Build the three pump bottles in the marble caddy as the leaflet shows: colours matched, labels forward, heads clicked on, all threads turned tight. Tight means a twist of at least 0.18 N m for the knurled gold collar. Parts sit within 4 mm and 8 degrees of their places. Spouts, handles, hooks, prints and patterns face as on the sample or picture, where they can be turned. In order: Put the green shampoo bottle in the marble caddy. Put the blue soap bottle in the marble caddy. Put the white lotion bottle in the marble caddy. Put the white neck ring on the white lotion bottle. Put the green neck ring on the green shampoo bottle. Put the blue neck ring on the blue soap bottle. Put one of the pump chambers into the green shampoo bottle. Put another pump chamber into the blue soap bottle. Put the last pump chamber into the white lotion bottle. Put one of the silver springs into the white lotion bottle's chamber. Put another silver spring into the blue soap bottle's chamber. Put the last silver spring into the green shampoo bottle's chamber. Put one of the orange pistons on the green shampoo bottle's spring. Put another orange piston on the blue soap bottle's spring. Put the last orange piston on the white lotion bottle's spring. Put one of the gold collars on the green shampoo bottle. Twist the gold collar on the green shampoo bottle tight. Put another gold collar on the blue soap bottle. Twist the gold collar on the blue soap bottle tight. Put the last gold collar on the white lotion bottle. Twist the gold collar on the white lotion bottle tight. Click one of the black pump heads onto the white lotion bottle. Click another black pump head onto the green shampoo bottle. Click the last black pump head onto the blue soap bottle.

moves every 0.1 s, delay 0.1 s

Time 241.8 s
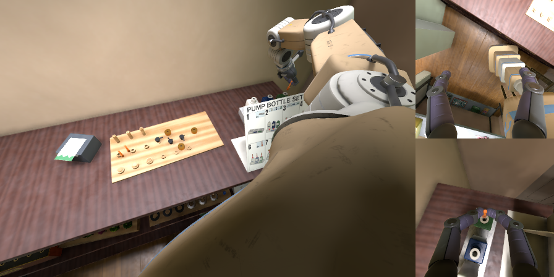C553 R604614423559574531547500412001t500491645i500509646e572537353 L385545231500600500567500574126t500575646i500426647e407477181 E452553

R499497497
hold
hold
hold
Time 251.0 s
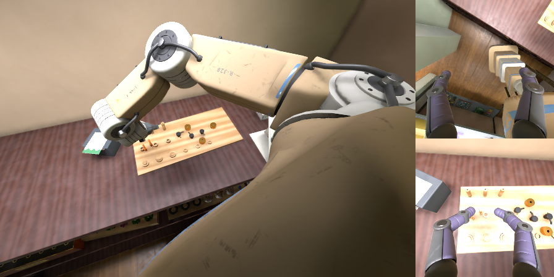C553 R435628356479575563594499533035t500474646i500526646e488537328 L386545231500600500567500574126t500575646i500426647e408477181 E452553

R483534493501496501500e497540482
R494525498e501528489
R500517501e503518495
R503508502
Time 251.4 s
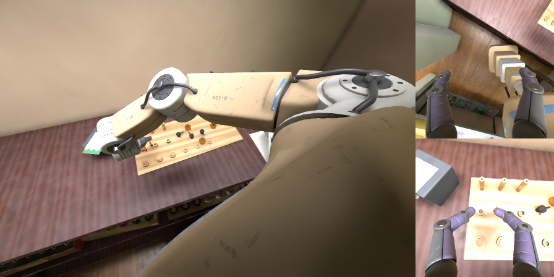C553 R427641353476574562593499537035t500474646i500526646e486553320 L386545231500600500567500574126t500575646i500426647e408477181 E452553

R503502501500500501500
hold
hold
hold
hold
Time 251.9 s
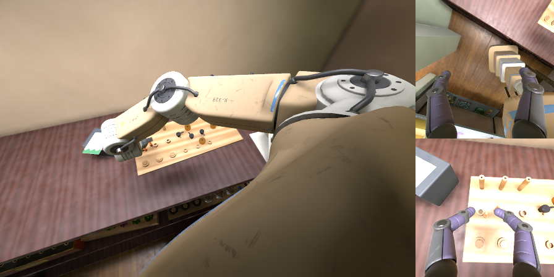C553 R427642353475574562593500537035t500474646i500526646e486555320 L386545231500600500567500574126t500575646i500426647e408477181 E452553

R504499501
R505499502
hold
hold
hold
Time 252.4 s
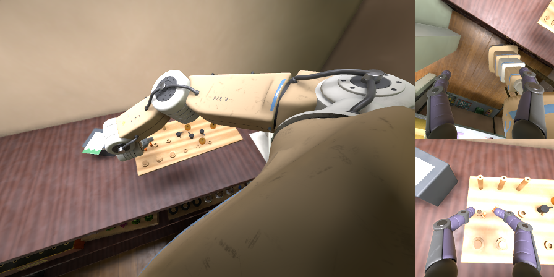C553 R428642353475574562593500537035t500474646i500526646e487555321 L386545231500600500567500574126t500575646i500426647e408477181 E452553

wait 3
R501504500t500510500i500490500
R501508501t500504499i500494499
R501512500t500503500i500497500
R501513500t500504500i500496500e503515494
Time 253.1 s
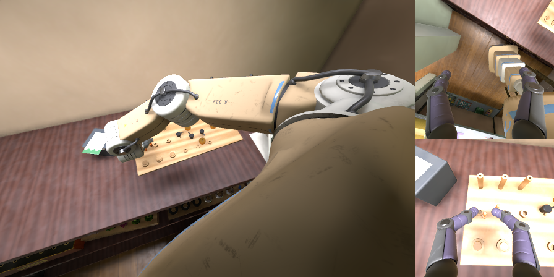C553 R427645354475574562593500537023t500479645i500520646e486557319 L386545231500600500567500574126t500575646i500426647e408477181 E452553

R502510500t500507499i500491498
R503507500t500503500i500497500
R502503500t500504499i500493498
Rt500510497i500486495
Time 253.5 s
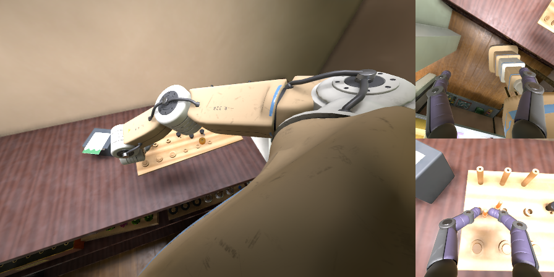C553 R427650354475574562593500537014t500484645i500515645e487562317 L386545231500600500567500574126t500575646i500426647e408477181 E452553

Rt500502499i500497499
Rt500497501i500505502
Rt500495502i500507503
Rt500504499i500495499
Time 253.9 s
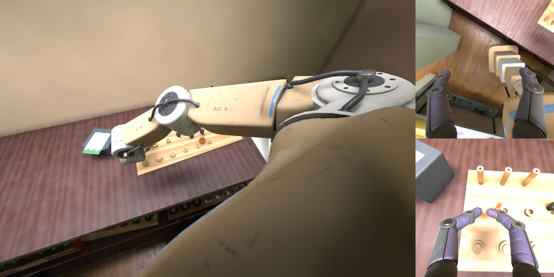C553 R427650354475574562593500537010t500485645i500512645e487562317 L386545231500600500567500574126t500575646i500426647e408477181 E452553

Rt500512496i500483493
Rt500504501i500497501
Rt500498501i500502501
Rt500504498i500493497
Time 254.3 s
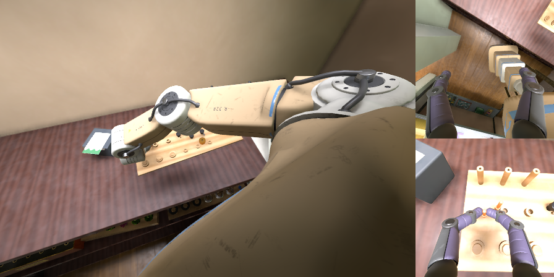C553 R427650354475574562593500537005t500489645i500510646e487562317 L386545231500600500567500574126t500575646i500426647e408477181 E452553

Rt500511494i500482490
Rt500514493i500479489
hold
Rt500513494
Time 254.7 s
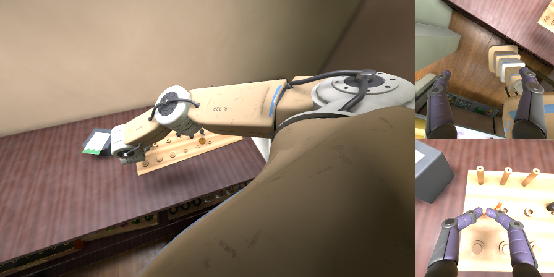C553 R427650354475574562593500537001t500489644i500508644e487562317 L386545231500600500567500574126t500575646i500426647e408477181 E452553

Ri500481491
hold
hold
R502497500
R502489500
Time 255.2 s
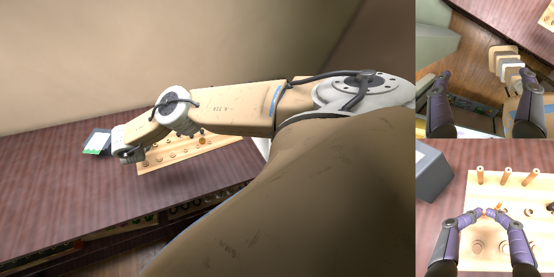C553 R427650354475574562593500537001t500489644i500508644e487562317 L386545231500600500567500574126t500575646i500426647e408477181 E452553

R503479500
R507466502
R514456505499502500500
R529453511498504499500
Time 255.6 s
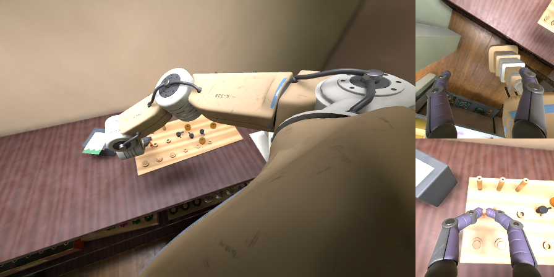C553 R429639354475574562593500537001t500489644i500508645e488555323 L386545232500600500567500574126t500575646i500426647e408477181 E452553

R542455517498507499500
R551462521498511499500e521466530
R557470523497514498500e518460521
R561477525497517497500e518459516
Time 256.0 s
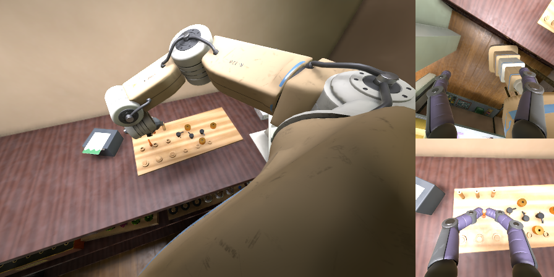C553 R447622361482576562596501527001t500489644i500508645e496541337 L386545231500600500567500574126t500575646i500426647e408477181 E452553

R564482526497518497500e521462515
R564486526497518497500e525473516
R565488526497519497500e529477516
R565491526497519497500e533481516
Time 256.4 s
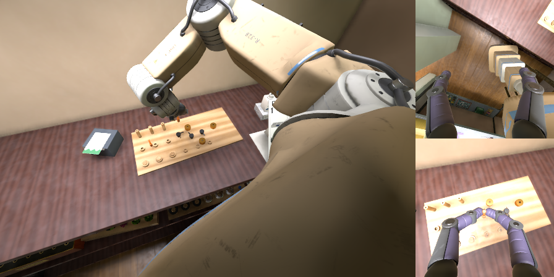C553 R474615372500579561600499502001t500489644i500508645e507525345 L386545231500600500567500574126t500575646i500426647e408477181 E452553

R563492525498518497500
R563493525499517497500
R563493525499517498500
R563493526500517498500
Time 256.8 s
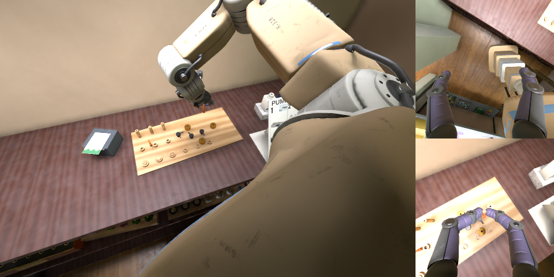C553 R501612383518580557597496476001t500489644i500508645e522519352 L386545231500600500567500574126t500575646i500426647e408477181 E452553

R563492525500517497500
R563492525501517497500e537499505
R561492525502517498500
R560492524502516499500
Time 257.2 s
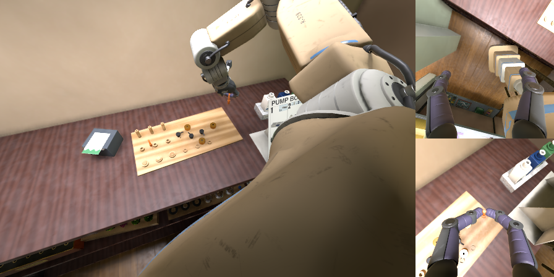C553 R529609394534580550588493453001t500489644i500508645e542519356 L386545231500600500567500574126t500575646i500426647e408477181 E452553

R562492524503516499500
R562493524504515498500
R562492524504515498500
R562491525504515499500e529512496
